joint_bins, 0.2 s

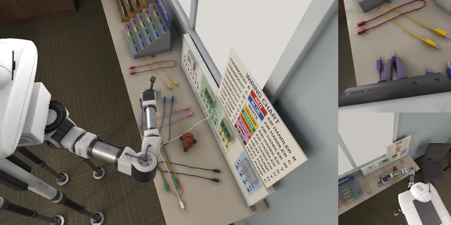R joints 35 89 -105 123 -103 34 6, 604 331 797, 5 71 -71, 100 -7 -1, 11. Torso joints 569. Base. Camera 609 -462 1850, 6 52 -85, 99 -12 0

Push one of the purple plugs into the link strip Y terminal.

128 128 128 128 128 128 128 0 128 128 128 128
